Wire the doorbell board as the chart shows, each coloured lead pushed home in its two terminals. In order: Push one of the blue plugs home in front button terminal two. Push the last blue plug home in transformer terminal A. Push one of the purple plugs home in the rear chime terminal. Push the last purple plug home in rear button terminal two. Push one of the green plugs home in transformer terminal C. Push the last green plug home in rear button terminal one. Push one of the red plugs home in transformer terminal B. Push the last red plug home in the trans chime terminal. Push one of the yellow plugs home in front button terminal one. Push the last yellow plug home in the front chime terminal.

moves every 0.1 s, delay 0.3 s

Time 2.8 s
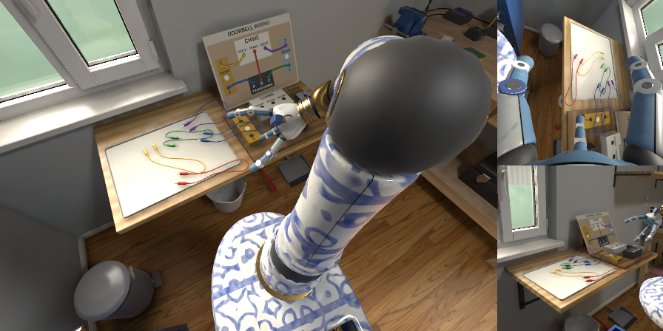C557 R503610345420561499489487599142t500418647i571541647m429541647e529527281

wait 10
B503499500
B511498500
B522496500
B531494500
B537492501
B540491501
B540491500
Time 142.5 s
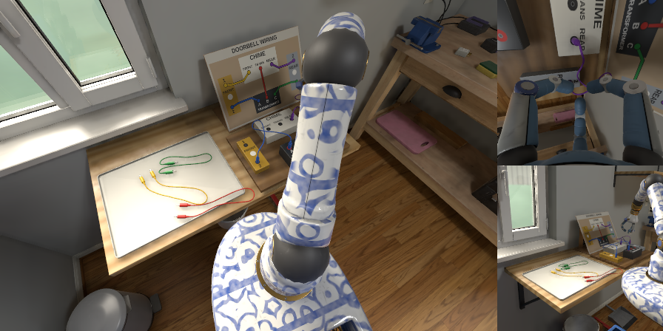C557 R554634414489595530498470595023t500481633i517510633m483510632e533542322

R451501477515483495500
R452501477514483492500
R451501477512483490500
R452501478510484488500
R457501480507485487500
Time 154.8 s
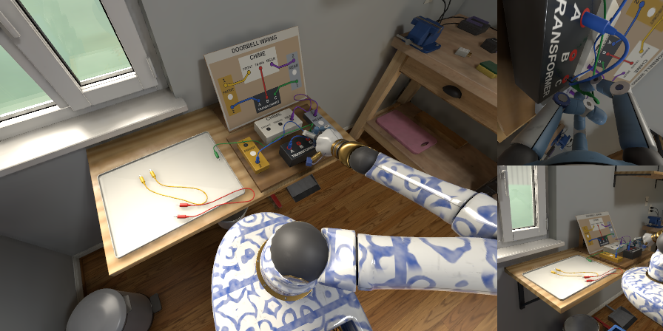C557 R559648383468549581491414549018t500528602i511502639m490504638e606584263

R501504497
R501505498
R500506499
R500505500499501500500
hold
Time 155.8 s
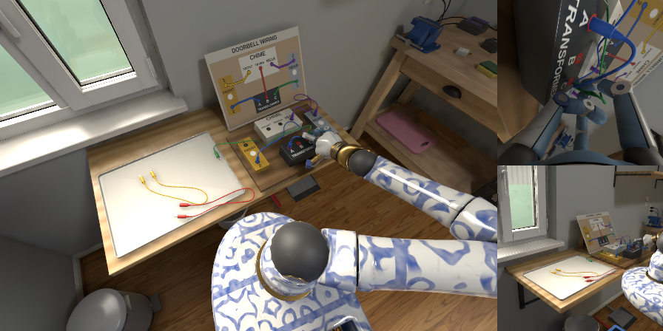C557 R559650382468550581491414550019t500528602i512503640m492509639e606587262

hold
hold
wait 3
R501498500
R501494500
R500490501
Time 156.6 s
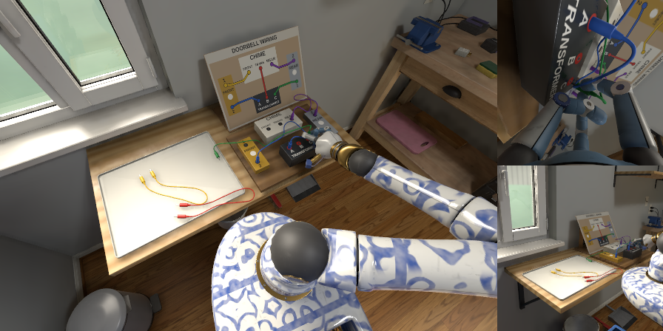C557 R559650382468550581491414550019t500529602i512502640m492509639e606587262

R500487500
R500488500
R500491500
hold
hold
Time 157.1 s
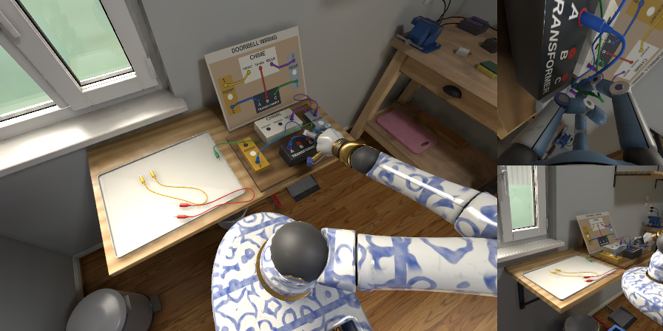C557 R559646382469550581491414550018t500528602i511501639m491506638e604581262

hold
hold
hold
R500501499497499505500
R500502497494499510500
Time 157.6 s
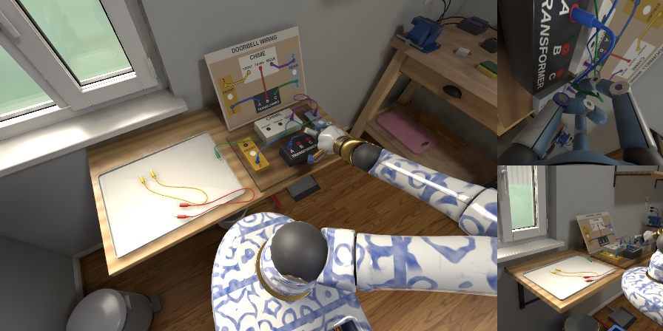C557 R559644382468550581491414550018t500529602i511501639m491506638e603578262

R500502497493499511500
R501502497493499511500
R501504498495499508500
R500506499497499505500
R501507500498499503500
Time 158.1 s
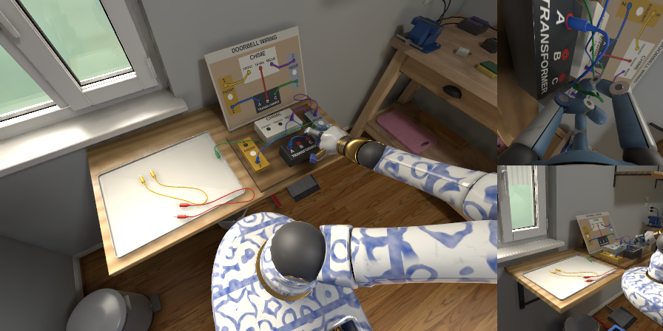C557 R559645381459551576503418557018t500529602i511501639m491506638e597566268

R500507501
R500505502
R501503503
R501503504
R501503504
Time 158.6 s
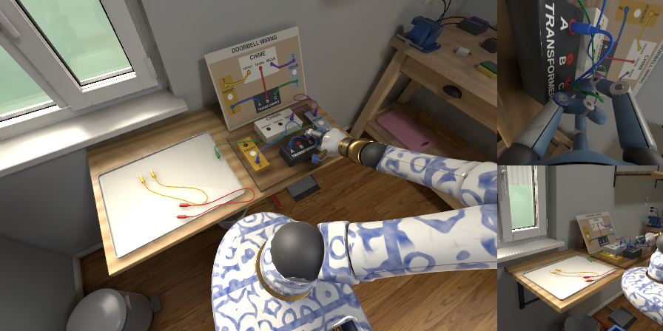C557 R559648381456551573507420560018t500529602i511501639m491506638e598566272

R500502502
R500502500
R500503499
R500504499
R500504500
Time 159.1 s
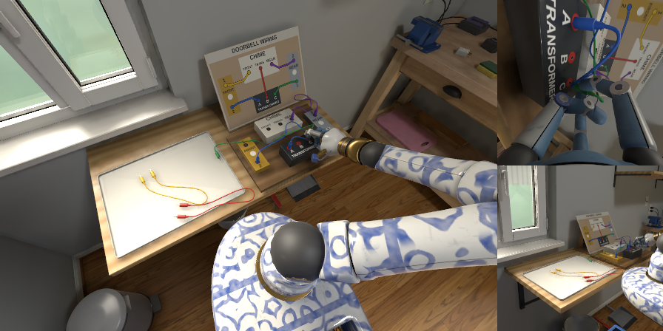C557 R559649382456551573507420560018t500529602i511501639m491507638e599568273

R500505500
hold
hold
hold
R500500500
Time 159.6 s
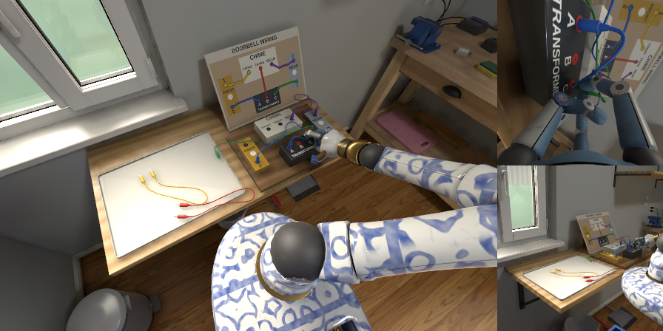C557 R559651382456551574507420560019t500529602i512501640m492508638e600570273

hold
hold
Rt500500499i505504500m496503500
Ri508506498m491504499
Ri507507498m491503498
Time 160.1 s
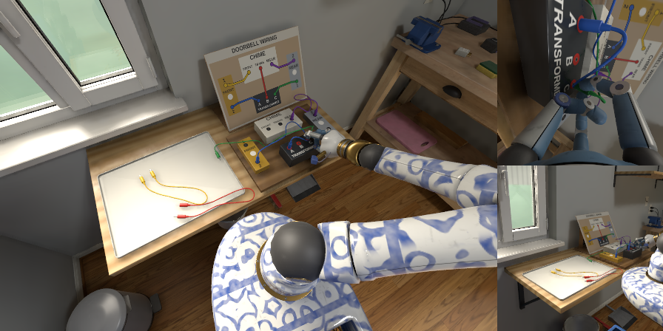C557 R559651382456551574507420560018t500529602i511501640m492508638e600570273

Rt500500501i509508500m489504500
Ri513510505m486507505
Ri507506506m493503506
Ri502503505m498500505
Ri500501504m500499504
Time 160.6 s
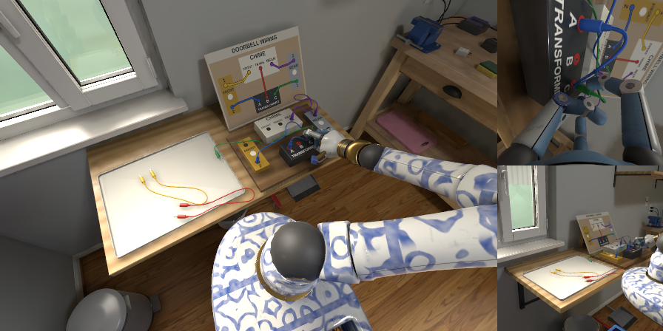C557 R559651382456552573507420560036t500529602i522511639m479513638e600570273

Ri500501503m498500504
Rm498501503
hold
hold
R501498497t500477521i507504494m493504494
R502496493t500453530i502501487m498501487
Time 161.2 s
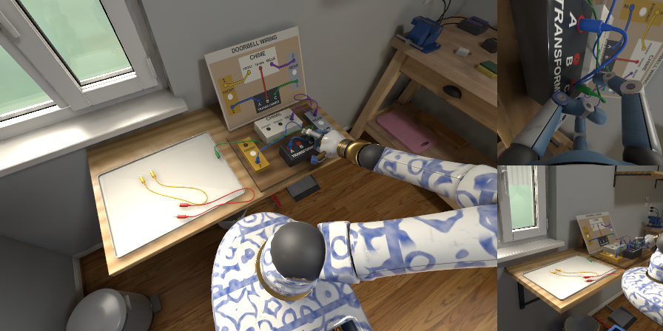C557 R559651382456552573507420560044t500529602i527515646m474515646e600570273

R502494492499500499500i500500487m500500487
R502492494496499497500i495497492m505497492
R502494497489498492500i492496497m508495497
R500496500482496487500i490495499m510494499
R498498505475495482500t500501499i498499498m502499498e420439560
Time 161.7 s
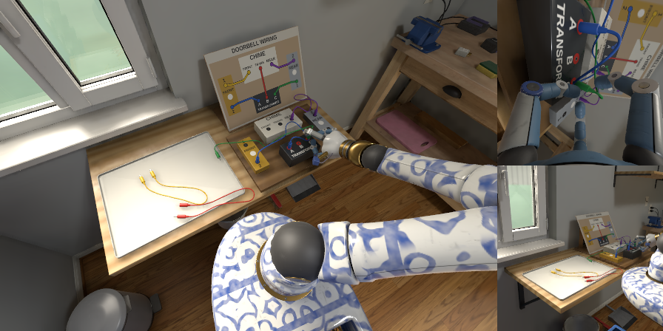C557 R560648379457554572505422562035t500485631i527515633m474515633e595563272

R497498508470494478500t500509496i492495494m508496494e420457559
R497499510467493476500t500499500i498499500m502499500e437480554
R496503513466493474500t500497502i498499502e463500551
R498506513471495476500i499500503m501499503e484512545
R501506510481497482500t500504498i495497497m505497497e495514534
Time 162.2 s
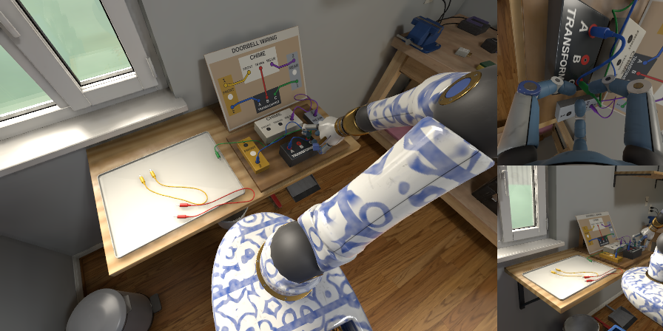C557 R559648381475590535477460589018t500487630i517510629m484510629e561538299

R501504505489499490500t500499500i499499500m501499500e498510520
Ri500500501m500500501e499505509
hold
Rt500499501
hold
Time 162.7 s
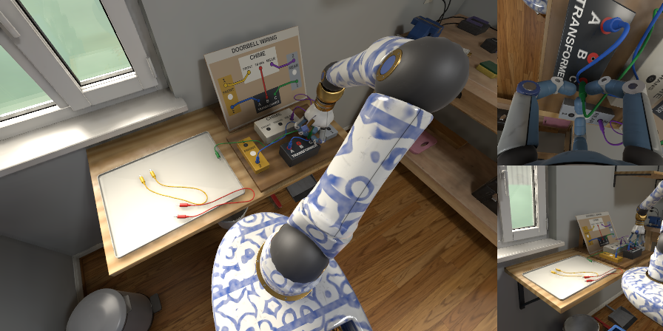C557 R558650384498600503467496594019t500483632i515509631m485509631e557543314

hold
R499499501t500505500i496498500m504498500
R498498501e503501499
R497498501t500505500i496497500m504498500e505501499
Rt500504500i496497500m504497500e505502499
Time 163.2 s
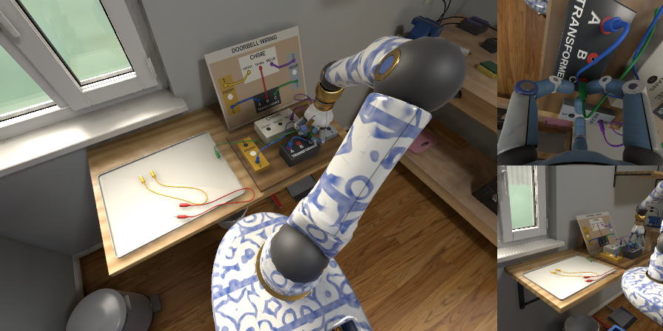C557 R558650384498600503467496594019t500483633i515509633m485509633e557544314

R499499500t500504500i496497500m504497500
Rt500499500i500500499m504497500e505502499
R499501501t500503497i494497496m505497496
R499503501t500512491i484491486m514492487e507504501
R499505501t500516489i480489483m518490483e507504501
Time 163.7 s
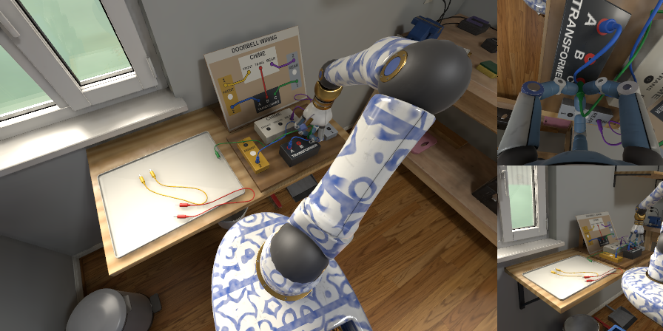C557 R558649384499600503467496594009t500488634i512507634m490506634e559544313

R500506500t500515489i481489483m518490484e507505501
R500508500500499500500t500517488i479487480m520489481e507505502
R500510501t500518486i477486477m522488478e508506503
R500511501t500519485i476485476m523487477e508506503
R500511501e507506502
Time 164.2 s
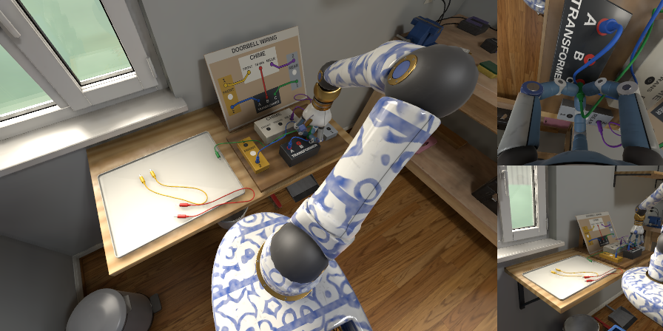C557 R557651385499600503467496594007t500489631i510507632m491505631e562546314

R500509501e505505502
hold
hold
R500507501
hold
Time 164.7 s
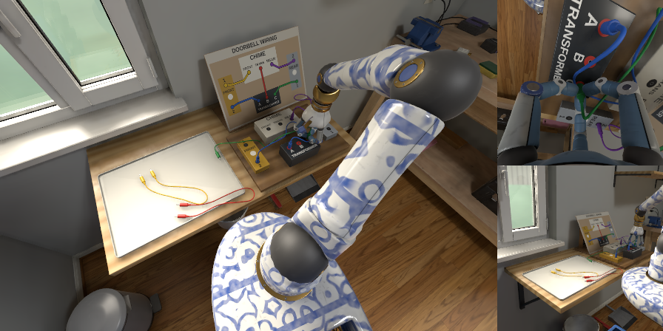C557 R557652385499600503467496594007t500488631i511506631m491505631e564547314

hold
R500500501
hold
hold
hold
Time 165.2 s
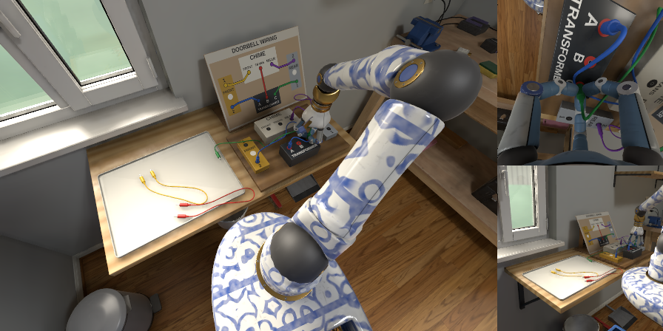C557 R557652384499600503467497594007t500488632i511506632m492505631e564547314

R500500500
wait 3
Ri476486477m522487478
R500504501t500509494i487492491m512493491
R500507501t500499500i499500500m501500500
R500508501i501500500m499500500e506505502
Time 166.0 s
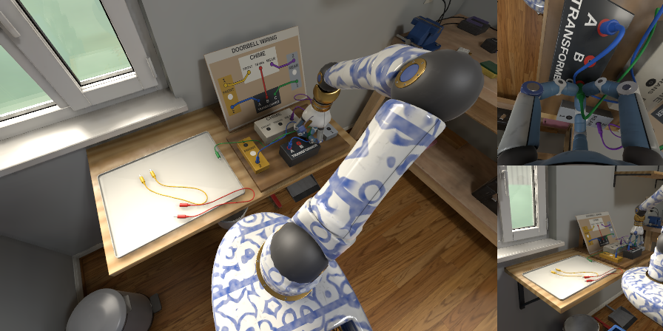C557 R557651384499600503467496594007t500488632i511506632m492505631e564547313

Rt500498500i501501500m499501500
Rt500498500i502501500m498501500
Rt500497500i503501500m497502500
Rt500494501i505503501m494504501
Rt500494501i504502501
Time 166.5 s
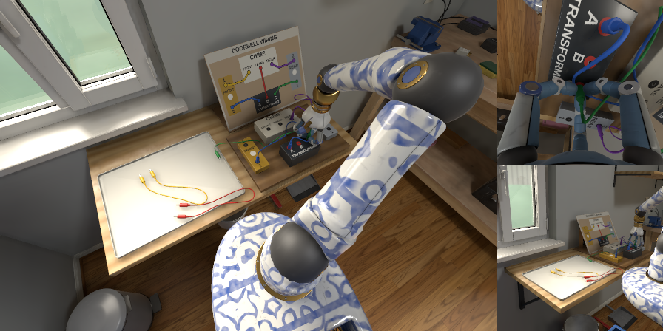C557 R557653384498600503467497594010t500486632i512507632m491505631e566549314

Rt500495501m496502501
hold
R500499500t500501500
R500497500e503501498
R500495500e505501497
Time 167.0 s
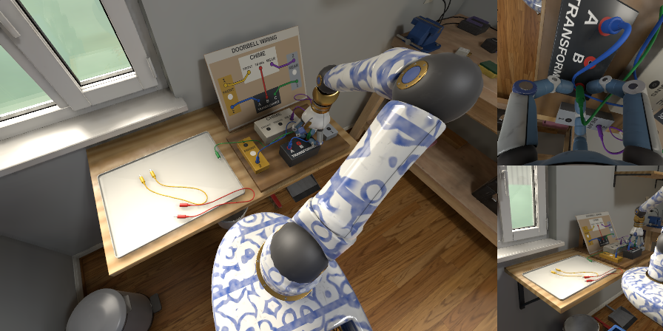C557 R557653385498600503467496594022t500480633i516510633m485509632e566549314

R500494500e505501496
R500489500e505500494
R500481500e503497491
R499474500501500500500
R497470500502500500500
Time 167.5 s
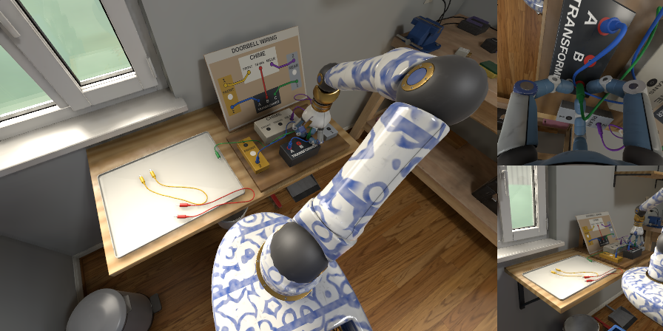C557 R557651384498600503467496594022t500481633i517510633m484509632e568549312

R489470499508500501500
R478473498515500503500
R465481496521499504500
R455490496524499504500
R450497496526498504500
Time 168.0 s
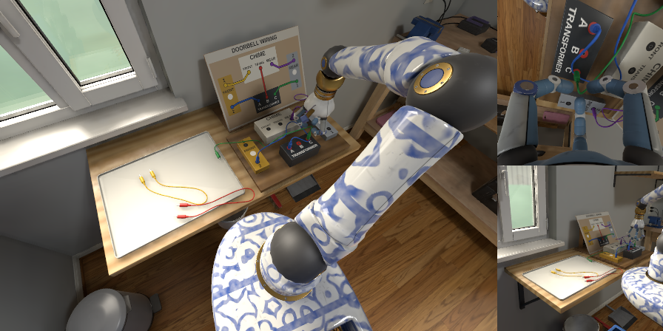C557 R554637384498599512467488594022t500481633i517510633m484509632e563541301

R447500496527498504500
R449501496518498500500
R451502497506497496500
R450501499494497493500e475499513
R449499500484498492500
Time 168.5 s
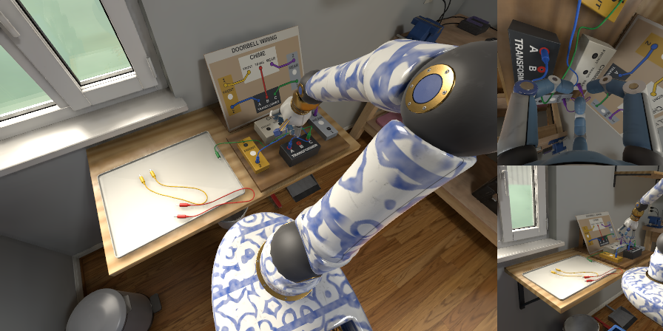C557 R529633384492584553466448578022t500481633i517510633m484509632e541529287

R450499502478499492500
R448499503475499492500
R447500502474500492500
R448504501474500492500
R453511500475499492500e480553574
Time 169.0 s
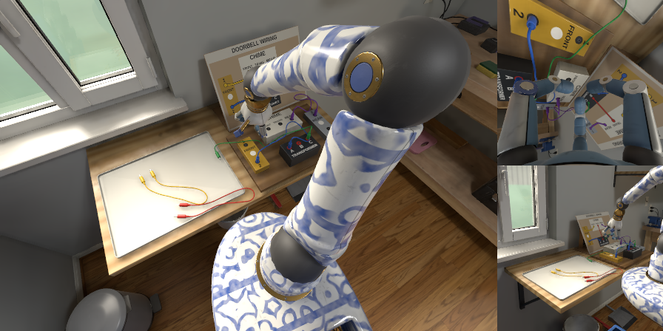C557 R501632383502594533457471586022t500481633i517510633m484509632e539535307

R463523501475500493500e477562569
R472534502475500493500e472569559
R475540501475500493500e463571547
R479539500479500494500
R484534499485500496500
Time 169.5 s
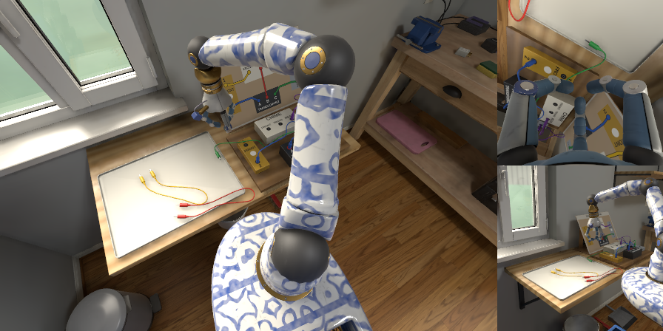C557 R477639382515598486457520588022t500481633i517510633m484509632e527565344

R489524500491500498500
R494513500
R497506500
R499502500500500500500
hold
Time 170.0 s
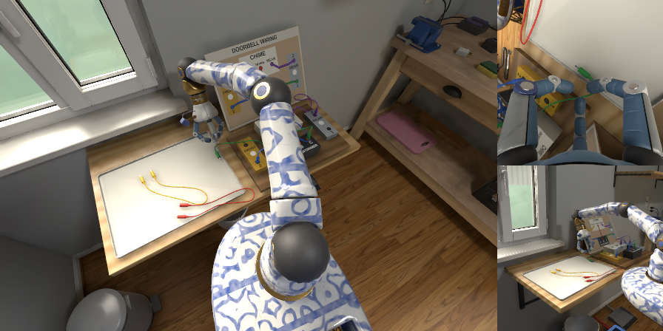C557 R469656381522587457460549578022t500481633i517510633m484509632e513587354

hold
hold
hold
Rt500503504
Rt500512506
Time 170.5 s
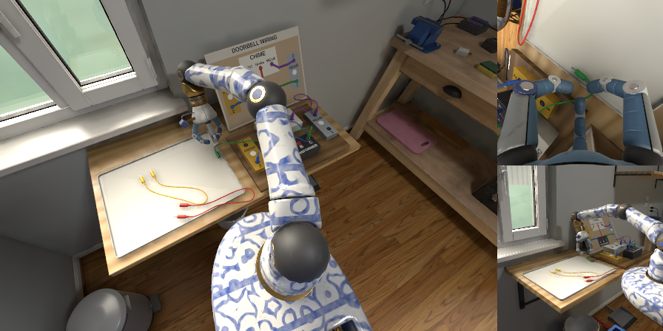C557 R468657381522587457460549578022t500481633i517510633m484509632e512588354

Rt500518498
Rt500524486
Rt500524483
Rt500521482
Rt500518480
Rt500515482
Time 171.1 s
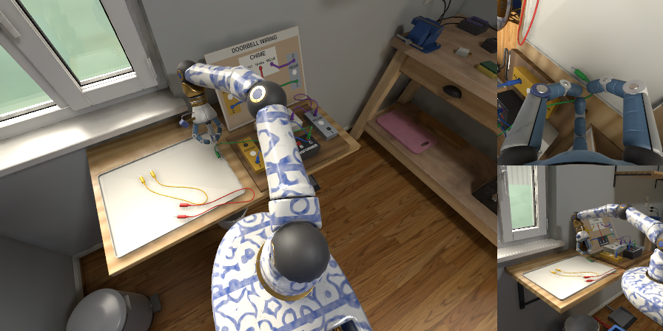C557 R468657381522587457460549578011t500503628i517510633m484509632e512588354

Rt500509488
hold
hold
R503504496501501499500
R505510492502501497500
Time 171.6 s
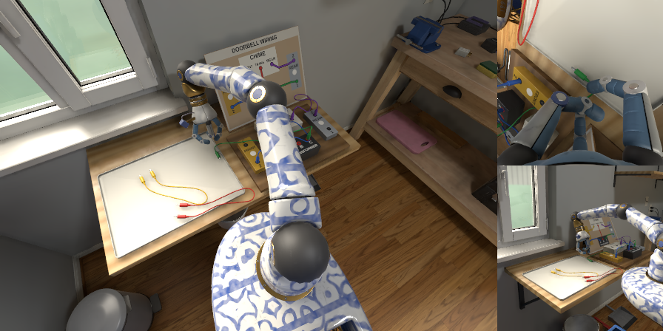C557 R468657381522587457460549578028t500528603i517510633m484509632e512588354

R508517488503501495500
R509521486503501494500
R508519489503501495500
R505516493
R502511496t500500499
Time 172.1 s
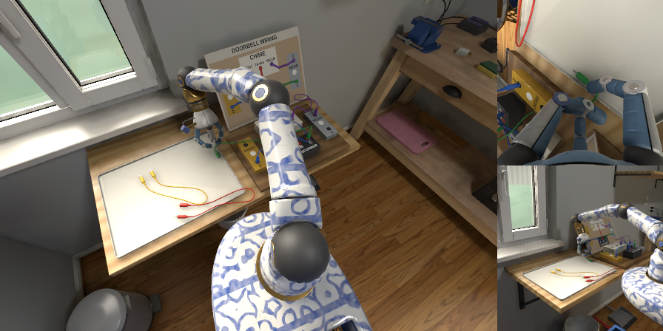C557 R471663378527587459464548580028t500528602i517510633m484509632e515587354

R501506498
R500504499m499502502
hold
hold
Rt500500501
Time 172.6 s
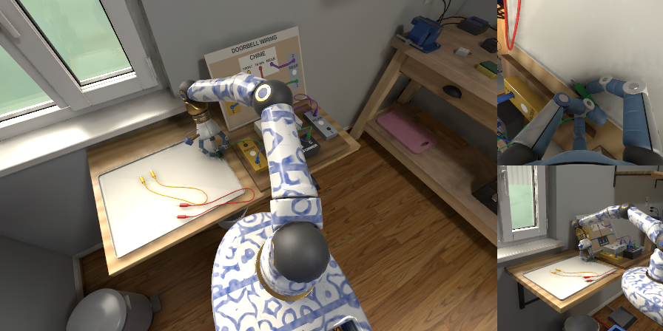C557 R473669375529587461466547581027t500528601i517509632m484507630e516587354

hold
hold
R500501499
R501498499
R501498499502498501500t500500499
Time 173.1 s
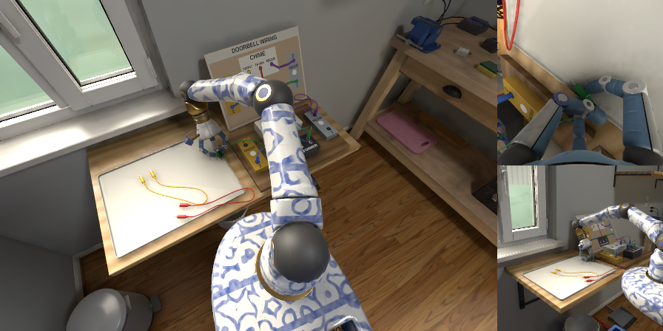C557 R472669375529588461466547581027t500528602i516509632m484507630e516587354

R502499499505497502500t500500498
R502500500507497503500e514493499
R501500500506498503500t500499500
Rt500500501
R500500500500499501500
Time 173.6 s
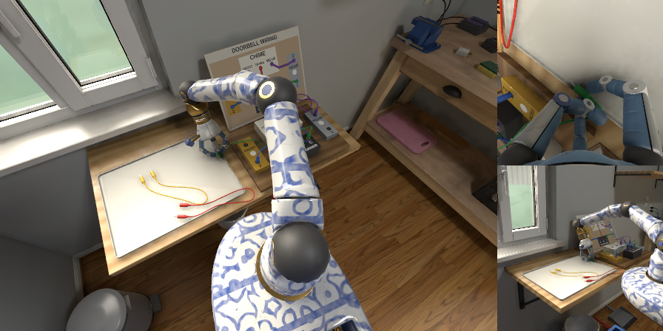C557 R473669375528591468462541583028t500528601i517509633m484508632e519584354

Rt500500501
Rt500500501
R501500500500498500500
R502501501501494500500
R503502501501491501500t500500499
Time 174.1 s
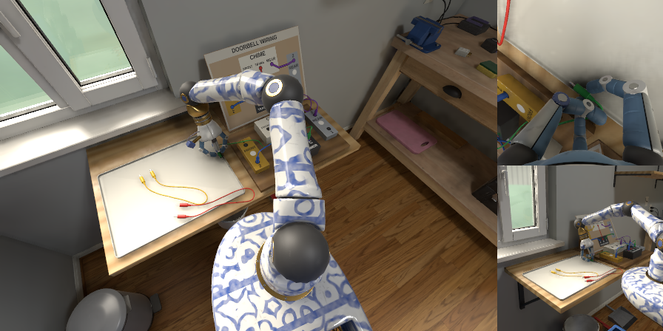C557 R473669375527592470460538583028t500528602i517509633m484509632e521583354

Rt500500498
R501501500500498500500
hold
Rt500500501
hold
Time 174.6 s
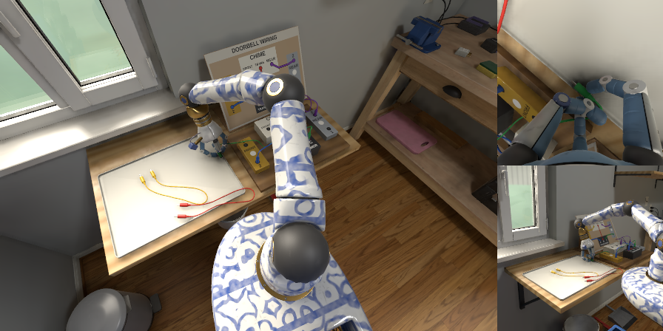C557 R474669376529592474452537579027t500528601i517509633m485508631e521583353

Rt500500502
Rt500500501
hold
Ri491495502m509496502
Rt500500499
Rt500500498i490495500m509496502
Ri488494497m510497501
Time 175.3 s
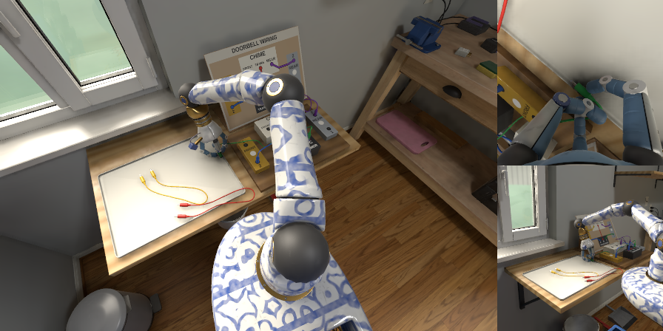C557 R474669376529592474452537579027t500528602i517509633m485508631e521583353

Ri486495494m512500501
Rt500500501m514503500
R501503499499500500500m517506497
Rt500500502
Ri486496492
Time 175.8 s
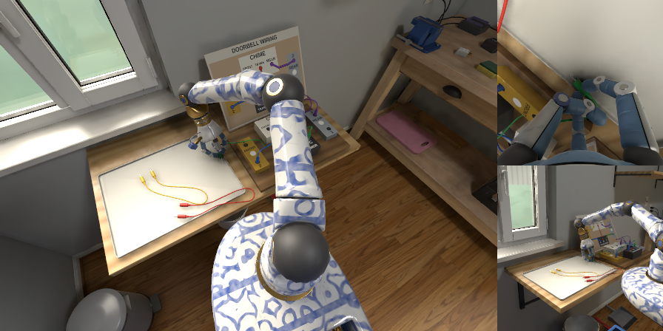C557 R474668376529592475452537579018t500528600i512504638m491500636e521582353

hold
Ri485495491
Rt500500498
Rm515508495
Rt500500499i490497494m509503497
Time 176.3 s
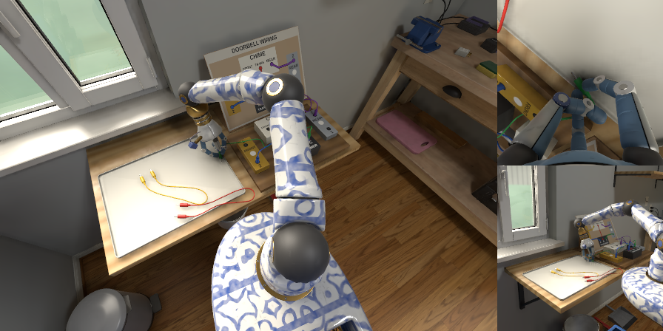C557 R474668376529592474452537579018t500528603i513505639m492499637e521583353

Rt500500501i498499499m502501499
Rt500499502i501500500m499500500
Rt500498502i501501500m499502500
Rt500497502i502502500m498503501
Rt500497502i502502500m497504502
Rt500484515i502504498m495507500
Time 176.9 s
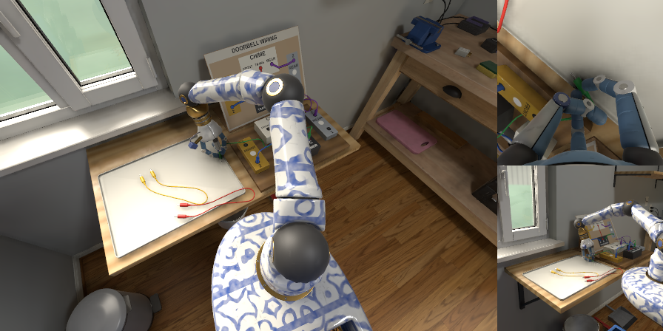C557 R474668376529592474452537579018t500528602i514504638m492498636e521583353

Rt500475520i505506495m491510498
R500501500t500468521i509509494m485514497
Rt500471515i509508496m484515498
Rt500477509i504503499m488513498
Rt500485505i499499501m498504501
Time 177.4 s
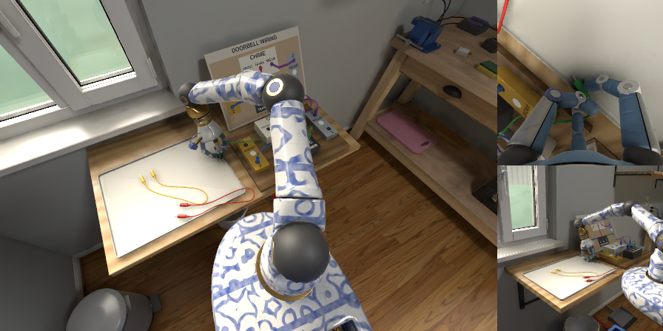C557 R474669376529592474452538579011t500508620i517509634m487503632e521583353

Ri497498501m504498502
R500499500t500496501i497498501m505496502
R500497500i497498500
R500493500i499499500m502498500
R501491500
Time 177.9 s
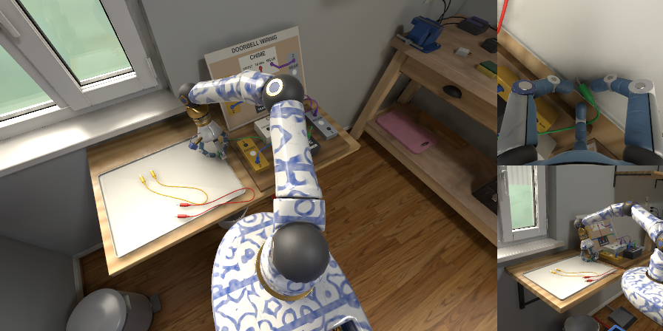C557 R474669376529592474452538579032t500479632i521512633m477514632e521583353

hold
hold
hold
R499497500t500503500i497499500m503498500
R500493500t500502499i497498498m503498498
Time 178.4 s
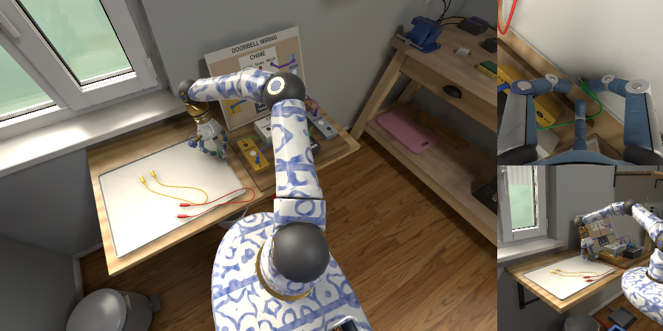C557 R474666376529592474452538579029t500477633i519511633m480512633e522582353

R500486500t500507496i490494494m510494494
R500481500t500500499i499499500m501499500
R500478500t500504498i494497497m506497497
R500478500t500499502i504502503m497502503
R500482502498503500500i503502502
